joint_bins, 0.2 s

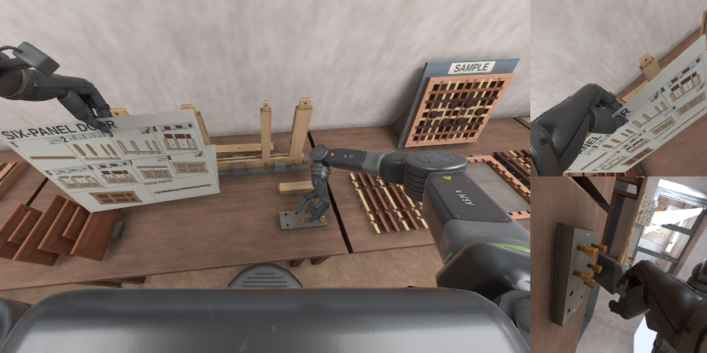R joints 69 29 -107 65 -44 105 -27, 306 -132 100, -52 73 -44, -81 -58 0, 15, tips 15 26 124, 15 68 126, 6 43 74, -10 40 66, -22 39 60. L joints 80 83 -52 121 80 -85 37, 394 371 410, 0 0 -100, -100 -2 0, 0, tips 16 -41 125, 22 -54 125, 5 -52 125, -12 -50 121, -28 -51 109. Torso joints 394. Base. Head 0 55. Camera 63 1 677, 57 0 -82, 0 -100 0

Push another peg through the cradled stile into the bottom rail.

123 122 127 116 127 131 124 39 128 128 128 128 128 128 128 128 128 128 128 128 128 128 128 128 128 128 128 128 128 128 0 128 128 128 128 128 128 128 128 128 128 128 128 128 128 128 128 128 128 128 128 128
